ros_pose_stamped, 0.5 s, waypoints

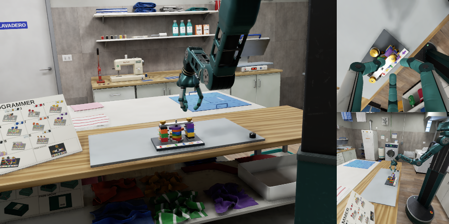R 445 -377 178, 0 0 -100, -79 61 0, 40, tips 0 -29 152, 24 14 152, -25 14 153. Base. Camera -143 789 473, 50 -83 -23, -86 -50 -5
pose: {position: {x: 0.4451, y: -0.3771, z: 0.1777}, orientation: {x: 0.440, y: -0.898, z: 0.002, w: 0.000}}
gripper: {position: 0.0400}
thumb: {thumb_x: 0.0000, thumb_y: -0.0286, thumb_z: 0.1525}
index: {index_x: 0.0243, index_y: 0.0140, index_z: 0.1524}
middle: {middle_x: -0.0245, middle_y: 0.0142, middle_z: 0.1527}
base: {forward: 0.0000, left: 0.0000, turn_left: 0.000}

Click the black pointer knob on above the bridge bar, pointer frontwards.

pose: {position: {x: 0.4451, y: -0.3771, z: 0.1776}, orientation: {x: 0.440, y: -0.898, z: 0.002, w: 0.000}}
gripper: {position: 0.0399}
thumb: {thumb_x: 0.0000, thumb_y: -0.0287, thumb_z: 0.1524}
index: {index_x: 0.0244, index_y: 0.0139, index_z: 0.1524}
middle: {middle_x: -0.0244, middle_y: 0.0145, middle_z: 0.1527}
base: {forward: 0.0600, left: -0.0036, turn_left: -0.102}
